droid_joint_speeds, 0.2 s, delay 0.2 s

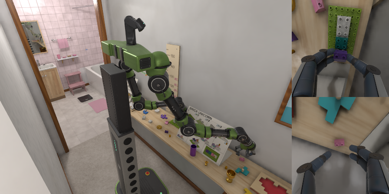R joints 36 24 63 2 -45 -160, 599 -547 925, 19 16 -97, -63 78 1, 44, tips 0 -31 146, 12 30 147, -12 30 147. L joints -33 5 92 -26 -69 -137, 495 9 934, -4 2 -100, 99 13 -3, 26, tips 0 21 144, 12 -21 146, -12 -22 146. Torso joints 784. Base. Camera -403 -953 1893, 42 77 -47, 86 -50 -5

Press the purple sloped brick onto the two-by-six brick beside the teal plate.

[0.00, 0.00, 0.00, 0.00, 0.00, 0.00, 0.65, 0.000, 0.000, 0.000, 0.000, 0.000, 0.000, 0.000, 0.000, 0.000, 0.00, -0.01, -0.07, -0.01, 0.07, 0.04, 0.92, 0.000, 0.000, 0.000, 0.000, 0.000, 0.000, 0.000, 0.000, 0.000, 0.000, 0.000, 0.000, 0.00]
